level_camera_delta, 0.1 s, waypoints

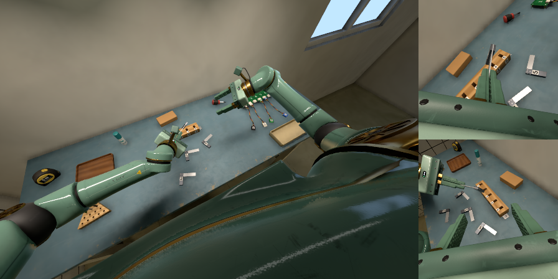R 40 430 459, -83 55 -5, -6 -1 100, 80. L -135 508 358, 10 50 86, 78 49 -38, 1. Camera 655, 0 84 54, 100 0 0

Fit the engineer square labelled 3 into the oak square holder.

R500501500 L498508506497478488499
